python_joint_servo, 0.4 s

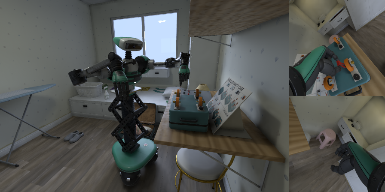R joints 132 98 -106 115 -114 86 -131, 423 -490 1116, 1 1 -100, 82 -57 0, 42, tips 15 18 125, 21 75 125, 4 76 125, -12 76 122, -28 78 109. L joints 95 23 -76 74 99 -68 -19, 557 -29 1100, 0 -1 -100, -35 94 -1, 6, tips 17 -31 124, 18 -60 126, 6 -44 63, -10 -43 56, -22 -42 51. Torso joints 288. Base. Camera 926 -1003 1336, -56 77 -30, 81 58 -4
right.servo_j([2.299, 1.715, -1.857, 2.013, -1.996, 1.508, -2.283])
right.gripper.move(0.042)
right.move_thumb(0.015, 0.018, 0.125)
right.move_index(0.021, 0.075, 0.125)
right.move_middle(0.004, 0.076, 0.125)
right.move_ring(-0.012, 0.076, 0.122)
right.move_little(-0.028, 0.078, 0.109)
left.servo_j([1.659, 0.396, -1.327, 1.300, 1.723, -1.192, -0.334])
left.gripper.move(0.006)
left.move_thumb(0.017, -0.031, 0.124)
left.move_index(0.018, -0.060, 0.126)
left.move_middle(0.006, -0.044, 0.063)
left.move_ring(-0.010, -0.043, 0.056)
left.move_little(-0.022, -0.042, 0.051)
torso.move(0.288)
base.move(0.000, 0.000, 0.000)

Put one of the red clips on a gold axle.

right.move_thumb(0.015, 0.019, 0.124)
left.servo_j([1.641, 0.371, -1.311, 1.221, 1.765, -1.215, -0.325])
left.gripper.move(0.000)
left.move_thumb(0.020, -0.049, 0.118)
left.move_index(0.019, -0.041, 0.119)
left.move_ring(-0.010, -0.043, 0.055)
